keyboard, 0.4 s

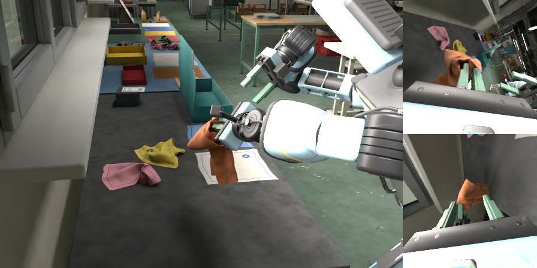R 150 351 1129, -68 64 -36, 56 77 30, 60. L 54 398 985, -41 32 85, 55 -66 51, 8. Base. Camera 710, 1 40 92, 100 -2 0

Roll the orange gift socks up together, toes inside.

L> a1 k5 e4 j14 x1
